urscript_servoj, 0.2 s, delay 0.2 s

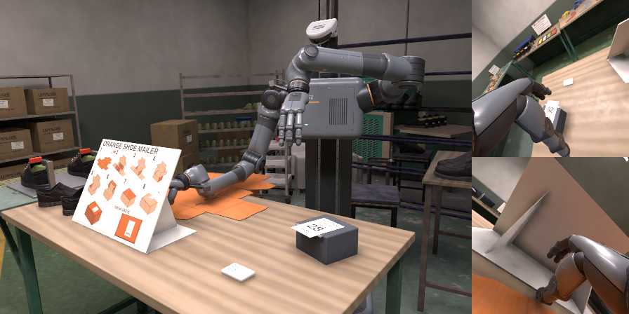R joints 0 17 15 83 -42 -12 58, 611 -528 823, 63 -32 -70, 63 -31 71, 64, tips 16 6 123, 27 87 125, 6 87 125, -16 87 121. L joints 98 36 -70 79 -112 81 -116, 602 -66 1062, 0 0 -100, -100 0 0, 96, tips 17 13 122, 29 -106 123, 6 -107 125, -18 -107 121. Torso joints 604. Base. Camera 1671 116 1239, -93 -30 -21, -30 95 -4
servoj([0.0053, 0.2899, 0.2676, 1.4562, -0.7356, -0.2070, 1.0192]) # right
rq_move(84) # right
set_thumb([0.016, 0.006, 0.123]) # right
set_index([0.027, 0.087, 0.125]) # right
set_middle([0.006, 0.087, 0.125]) # right
set_ring([-0.016, 0.087, 0.121]) # right
servoj([1.7102, 0.6332, -1.2284, 1.3758, -1.9468, 1.4181, -2.0205]) # left
rq_move(0) # left
set_thumb([0.017, 0.013, 0.122]) # left
set_index([0.029, -0.106, 0.123]) # left
set_middle([0.006, -0.107, 0.125]) # left
set_ring([-0.018, -0.107, 0.121]) # left
set_torso([0.604])
set_base([0.000, 0.000, 0.0000])

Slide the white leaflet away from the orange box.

servoj([0.1007, 0.3364, 0.2594, 1.3230, -0.7063, -0.1983, 1.0173]) # right
rq_move(50) # right
set_thumb([0.018, -0.006, 0.122]) # right
set_ring([-0.017, 0.087, 0.121]) # right
servoj([1.7111, 0.6212, -1.2302, 1.3565, -1.9470, 1.4160, -2.0284]) # left
set_base([0.000, 0.000, -0.0001])
